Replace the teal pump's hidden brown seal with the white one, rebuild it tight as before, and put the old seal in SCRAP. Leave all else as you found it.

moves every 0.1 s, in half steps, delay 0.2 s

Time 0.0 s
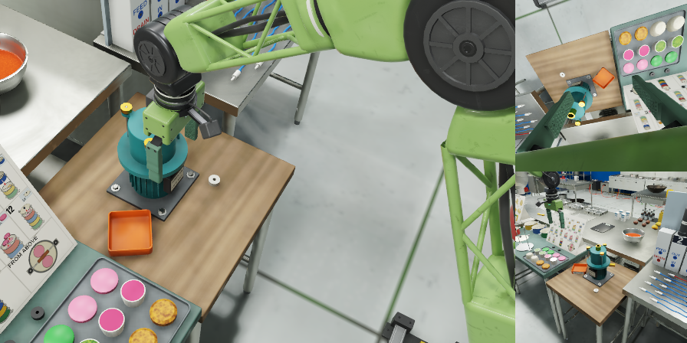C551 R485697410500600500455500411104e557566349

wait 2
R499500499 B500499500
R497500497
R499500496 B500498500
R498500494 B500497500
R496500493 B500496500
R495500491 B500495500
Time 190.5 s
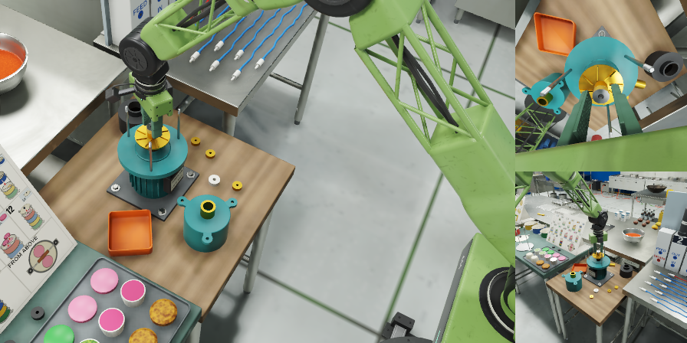C551 R468749468500600500457500590034e542606431

R500500500500564500500
R500500500500534500500
hold
hold
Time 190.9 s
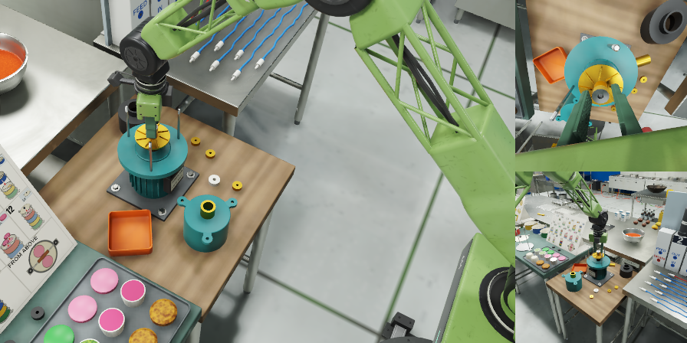C551 R468749468500600500506500600034e543606431

R500500500500498500466
hold
hold
hold
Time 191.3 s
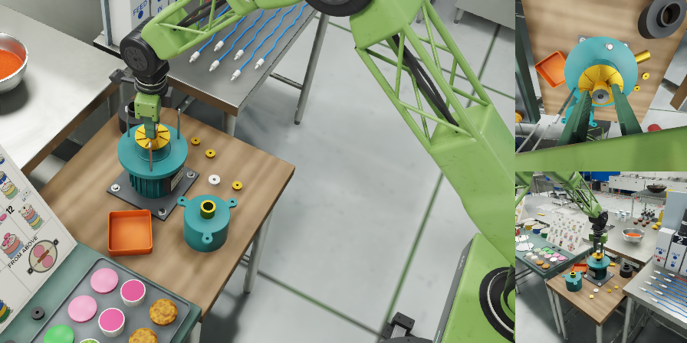C551 R468749468500600500507500600027e542606431

hold
hold
R500500500500486500500
R500500500500454500500
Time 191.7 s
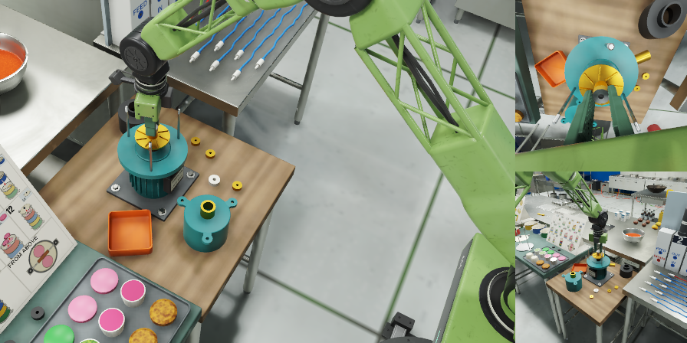C551 R468749468500600500507500600023e542606431

R500500500500430500500
R500500500500422500500
R500500500500420500500
R500500500500420500500
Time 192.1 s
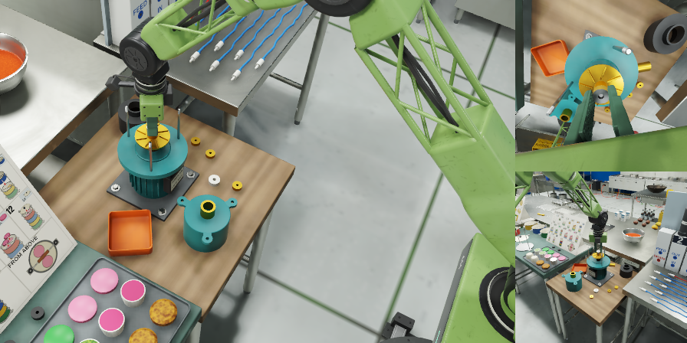C551 R468749468500600500470500595023e542606431

R500500500500422500500
R500500500500422500500
R500500500499422501500
R500500500499422501500
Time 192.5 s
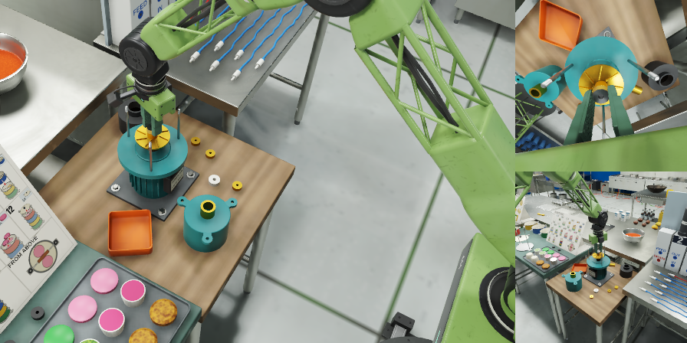C551 R468749468500600500421500561023e542606431

R500500500500420500500
R500500500500420500500
R500500500500422500500
R500500500500422500500
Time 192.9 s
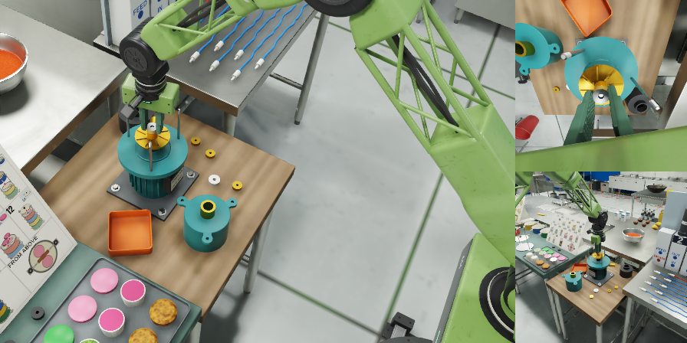C551 R468749468500600500400500505023e542606431

R500500500500420500500
R500500500499420501500
R500500500499422501500
R500500500500422500500
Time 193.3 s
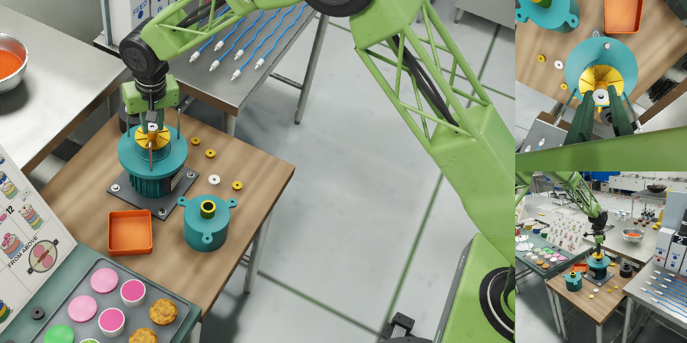C551 R468749468500600500415500447023e542606431

R500500500500422500500
R500500500500422500500
R500500500500420500500
R500500500500420500500
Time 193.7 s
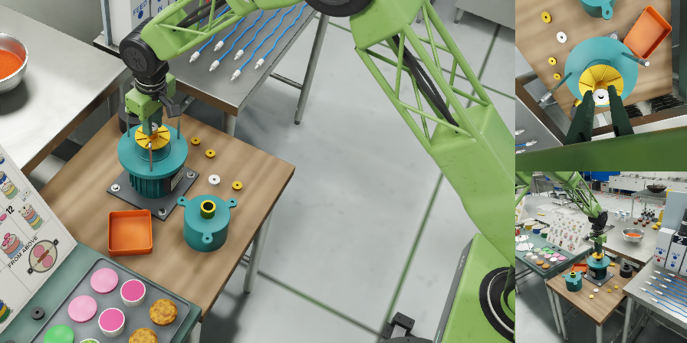C551 R468749468500600500460500409023e542606430

R500500500500422500500
R500500500499422499500
R500500500499420499500
R500500500499420501500
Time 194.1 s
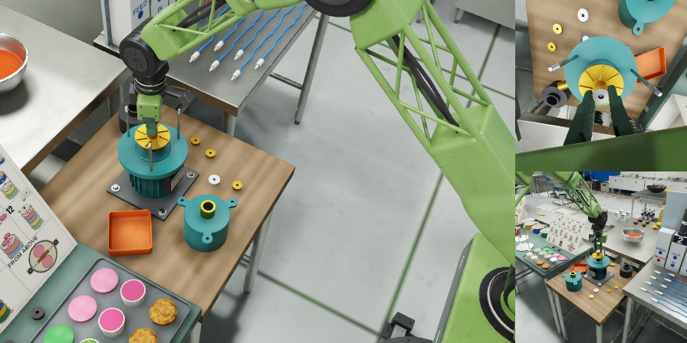C551 R468749468500600501519501402023e542606430

R500500500499422501500
R500500500500422500500
R500500500500422500500
R500500500500422500500
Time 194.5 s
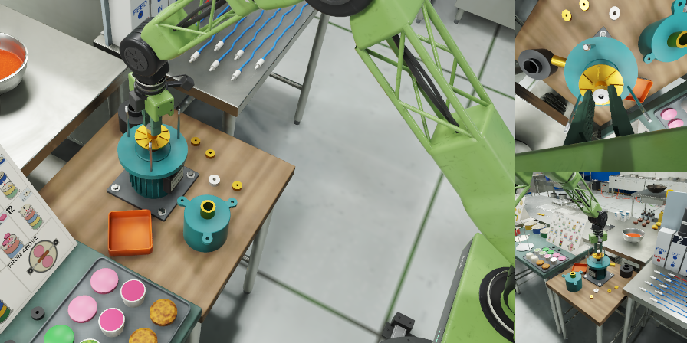C551 R468749468500600500571500430023e543605430

R500500500500420500500
R500500500500420500500
R500502500499422499500
R500502500499422499500
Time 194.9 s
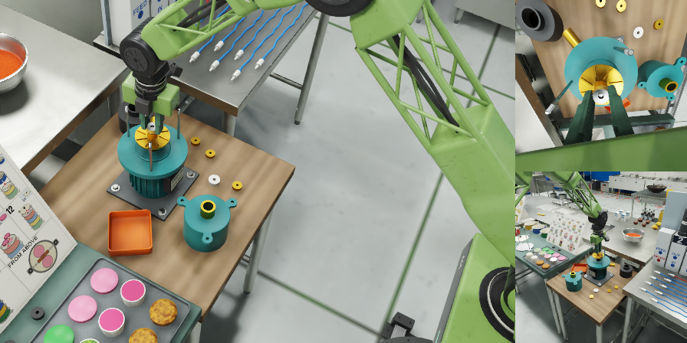C551 R468749468500600500599500483023e543605430

R500502500500422500500
R500502500500420500500
R500502500500426500500
R500502500500454500500
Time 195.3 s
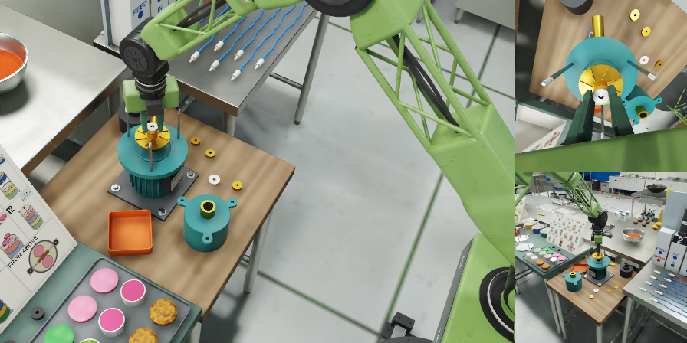C551 R468749468500600500591500542023e542606430

hold
hold
hold
R500502500500502500511
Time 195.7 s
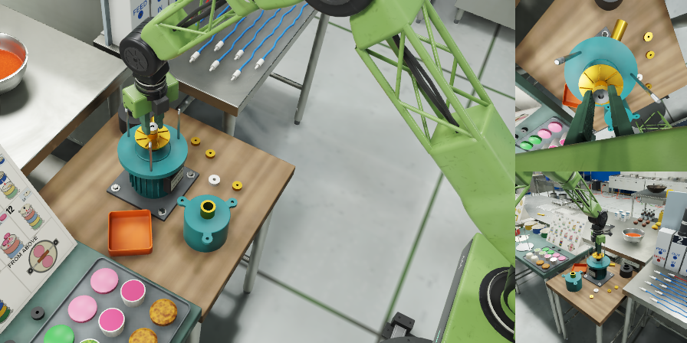C551 R468749468500600500575500566023e543606430

hold
hold
R500500500500500500500
R500498500500508500500
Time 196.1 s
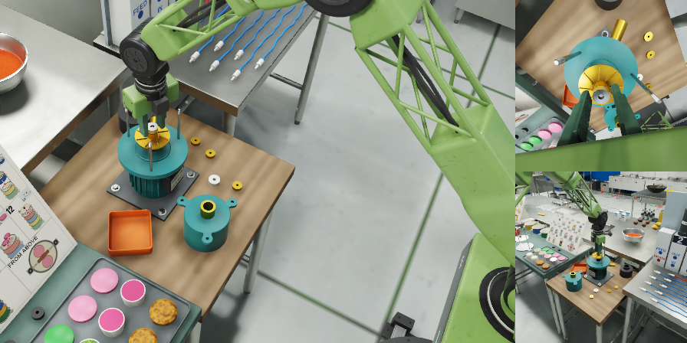C551 R468749468500600500576500565034e542606430

R500498500500522500500
R500498500500542500500
R500498500500564500500
R500500500500576500500
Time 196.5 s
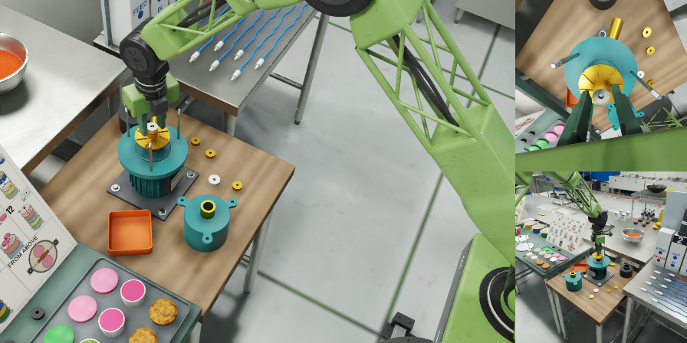C551 R468749468500600500586500551034e543605430

R500500500500578500500
R500500500500580500500
R500500500500580500500
R500500500500580500500
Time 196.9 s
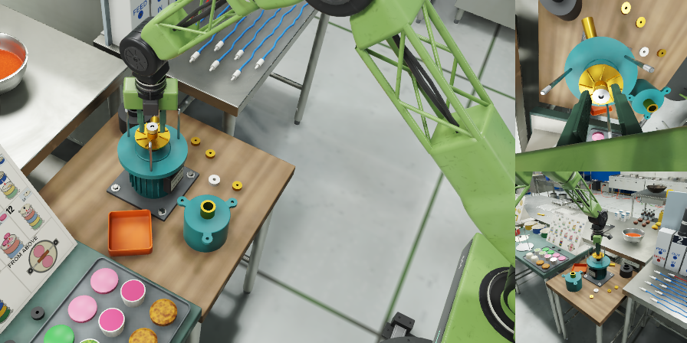C551 R468749468500600500600500494034e543605430

R500500500500580500500
R500500500500580500500
R500500500500580500500
R500500500500578500500
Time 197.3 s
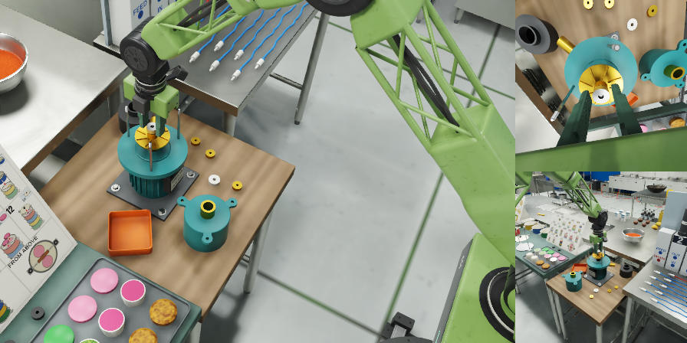C551 R468749468500600500578500438034e543605431

R500500500500578500500
R500500500500580500500
R500500500499580499500
R500500500499580499500
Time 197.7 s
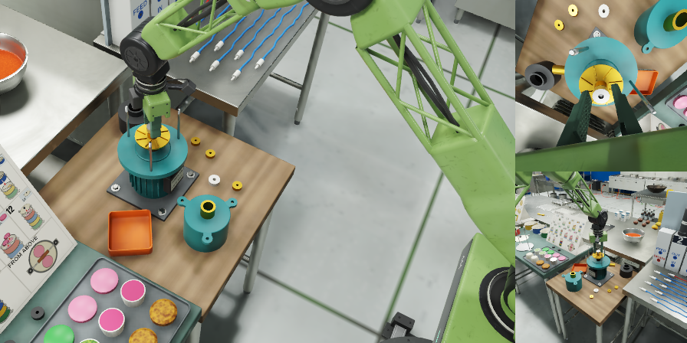C551 R468749468500600500529500404034e543605431

R500502500500580500500
R500500500501580499500
R500500500501580499500
R500500500500578500500
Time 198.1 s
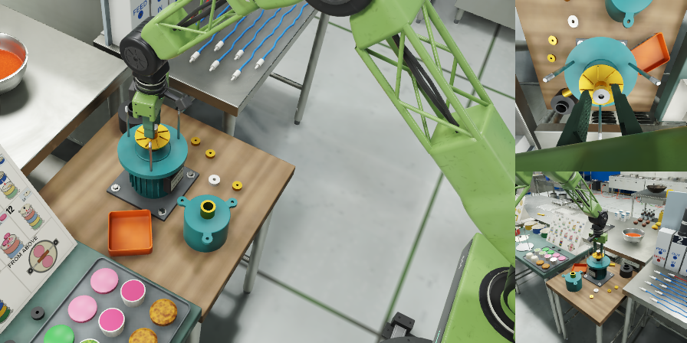C551 R468749468500600500468500405034e543606431

R500500500500578500500
R500500500500580500500
R500500500500580500500
R500500500500580500500
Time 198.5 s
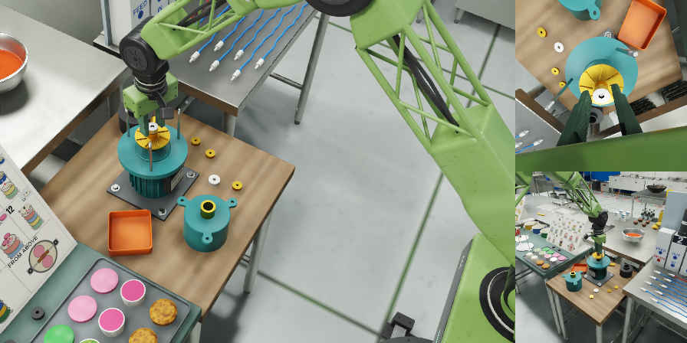C551 R468749468500600500420500440034e543606431

R500500500500580500500
R500500500500580500500
R500500500500580500500
R500500500501580499500
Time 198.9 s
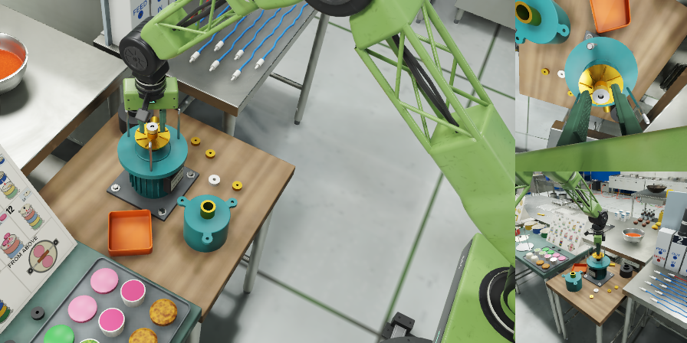C551 R468749468500600500400500498034e543606431

R500500500501578499500
R500500500500578500500
R500500500500580500500
R500500500500580500500
